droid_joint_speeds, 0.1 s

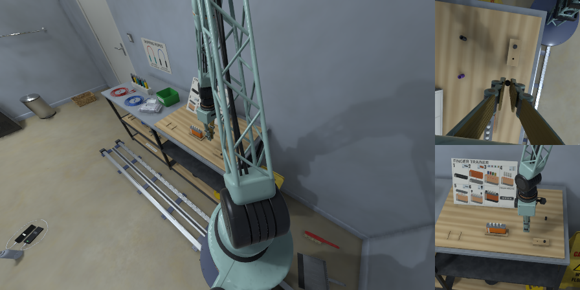R joints 39 40 127 -1 14 -38, 490 -379 146, -1 0 -100, 0 100 0, 12. Torso joints 233. Base. Camera 27 148 860, 40 -52 -75, -80 -60 0

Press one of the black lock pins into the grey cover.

[-0.18, 0.07, -0.53, 0.00, 0.46, 0.18, 1.00, 0.000, 0.000, 0.000, 0.00]
